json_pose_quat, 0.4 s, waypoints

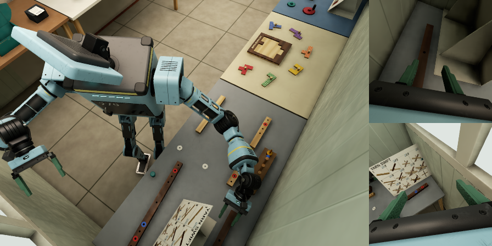R 535 -123 433, 63 53 -57, 64 -77 0, 110. L 536 543 99, 68 -38 -63, -45 -89 7, 52. Base. Camera 719 414 1240, -50 -9 -86, -11 99 -4
{"right": {"position": [0.535, -0.123, 0.433], "rotation": [0.159, -0.833, -0.302, -0.436], "gripper": 0.110}, "left": {"position": [0.536, 0.543, 0.099], "rotation": [0.128, 0.881, -0.194, 0.411], "gripper": 0.052}, "base": [0.000, 0.000, 0.000]}

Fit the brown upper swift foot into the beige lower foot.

{"right": {"position": [0.535, -0.123, 0.434], "rotation": [0.160, -0.833, -0.301, -0.436]}, "left": {"position": [0.480, 0.497, 0.149], "rotation": [0.247, 0.875, -0.137, 0.393]}}
